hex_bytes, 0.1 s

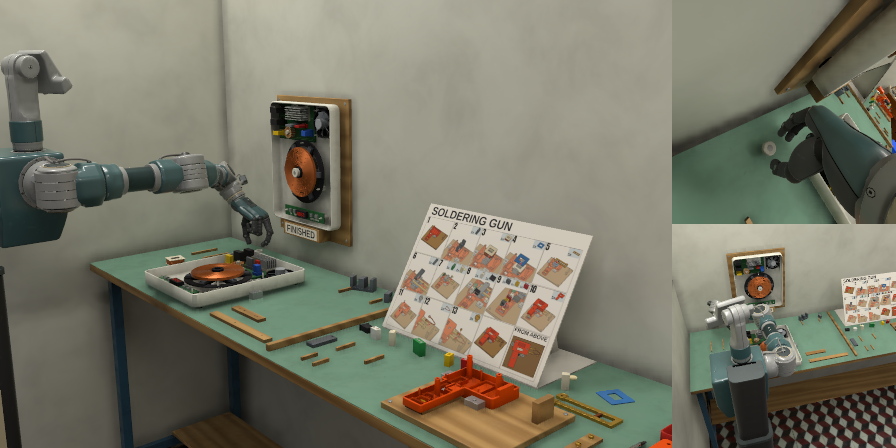R -247 556 2227, 0 100 1, 93 1 -37, 38, tips 15 21 124, 23 73 126, 6 73 125, -10 40 66, -21 39 60. Base. Camera 605, 0 22 98, 100 1 0

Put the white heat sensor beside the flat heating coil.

8198068397FB80B7F29CD800800800800800800800800800800800800800800800800800800
